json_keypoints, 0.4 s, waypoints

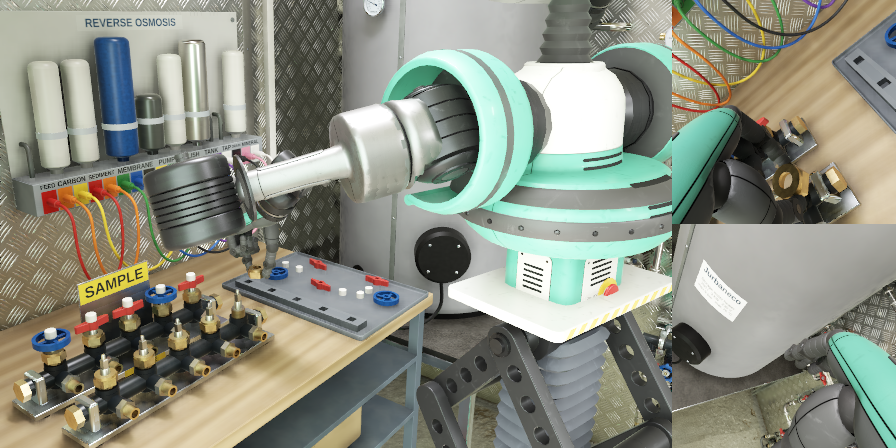R 264 -355 486, -1 0 -100, 88 -48 -1, 96, tips 15 -12 123, 21 106 124, 4 106 125, -13 107 122, -28 104 102. L 432 249 151, -1 0 -100, -96 -27 1, 16, tips 15 -25 124, 16 -67 125, 6 -45 63, -10 -42 56, -22 -42 51. Base. Camera -505 753 597, 77 -56 -32, -58 -81 1
{"right": {"points": [265.7, -355.1, 606.0, 213.3, -326.9, 486.7, 315.3, -382.2, 485.3], "thumb": [15.0, -12.0, 123.1], "index": [21.1, 105.7, 124.2], "middle": [4.0, 106.3, 125.3], "ring": [-12.5, 106.7, 121.6], "little": [-28.2, 104.4, 102.2]}, "left": {"points": [432.9, 248.4, 270.8, 414.7, 243.9, 150.9, 449.1, 253.6, 150.6], "thumb": [14.9, -24.9, 124.2], "index": [15.6, -66.5, 125.5], "middle": [6.4, -44.8, 62.9], "ring": [-9.8, -42.4, 56.1], "little": [-21.8, -41.7, 51.1]}, "base": [0.0, 0.0, 0.000]}

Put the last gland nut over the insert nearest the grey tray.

{"right": {"points": [265.0, -356.1, 605.9, 213.0, -327.9, 486.5, 315.4, -382.3, 485.4]}, "left": {"points": [433.4, 287.4, 259.8, 422.9, 285.4, 139.8, 442.8, 290.8, 139.7], "thumb": [16.0, -37.8, 121.3], "index": [17.4, -52.6, 121.4], "middle": [6.5, -44.6, 63.6], "ring": [-10.8, -43.4, 55.1], "little": [-21.0, -40.9, 51.7]}, "base": [0.0, -0.5, 0.000]}
